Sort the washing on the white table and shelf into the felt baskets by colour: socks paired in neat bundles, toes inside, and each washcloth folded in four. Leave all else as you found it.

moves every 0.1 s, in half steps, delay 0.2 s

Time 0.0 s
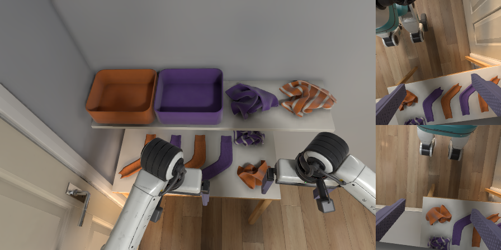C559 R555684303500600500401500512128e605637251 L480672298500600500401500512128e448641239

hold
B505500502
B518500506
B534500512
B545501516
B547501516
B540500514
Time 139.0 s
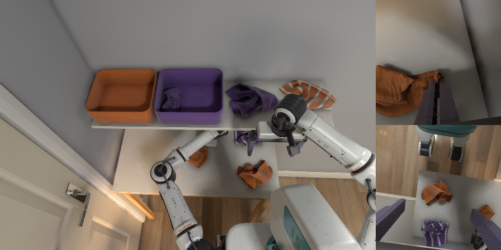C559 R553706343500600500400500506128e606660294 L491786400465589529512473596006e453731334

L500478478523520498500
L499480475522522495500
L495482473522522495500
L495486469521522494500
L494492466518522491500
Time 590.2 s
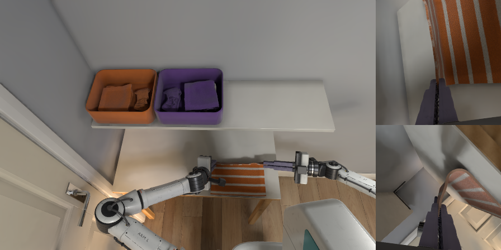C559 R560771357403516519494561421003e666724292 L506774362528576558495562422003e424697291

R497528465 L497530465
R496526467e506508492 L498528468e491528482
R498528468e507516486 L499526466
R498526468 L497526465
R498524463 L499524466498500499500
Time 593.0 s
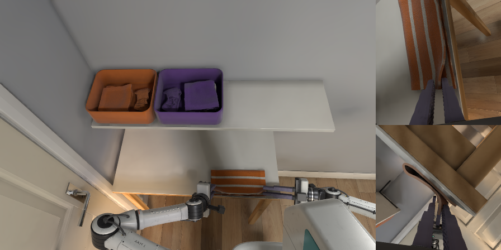C559 R560785334403517518494556417014e672730281 L503787339528581552494556417014e418705280

R537486498489500499500 L465486503488500501500
R529478501488500501500 L471478504488500501500
R521468503488498503500 L478470505488500501500
R514462502486498502500 L485464504487500500500
R512466503487500500500 L489464504487500500500
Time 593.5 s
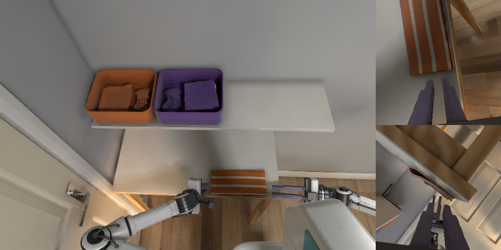C559 R569780333403518517494547412018e676723278 L494783339527585544494547412017e415702271

R512470503491500500500 L489470504488500501500
R510476503493500501500 L492478503493500501500
R505482503493500501500 L495484502496500500500
R502492501 L497492501
L500498500
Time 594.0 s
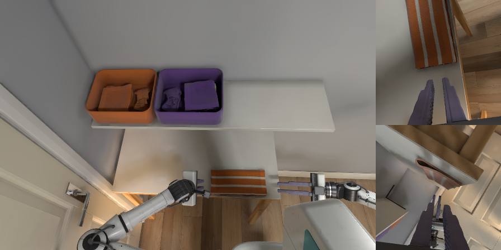C559 R572772334403519515494538408018e678717277 L491775340527589536494539408017e415700270

R500500500 L500500500
hold
L502500501499498502500
L506500501497492501500
L513498502494484499503
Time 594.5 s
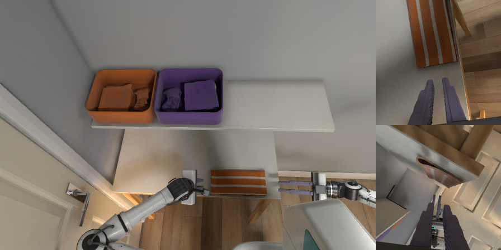C559 R572771334403519514494537407018e678717277 L491774340526590535494538408017e415700271

L519496502492476498500
L524496505492470498505
L526496506490468497500
L526496506490468497507e524480552
L527496504490468497500
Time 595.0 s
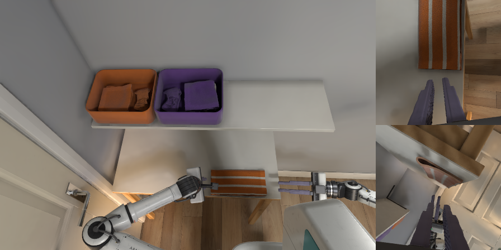C559 R572771334403519514494537407018e678717277 L496774341520592534517531406022e419698282

L527494504489468499500
L525496503489468499500
L525496503490468497504
L527496504490468497500
L527496504490466497500
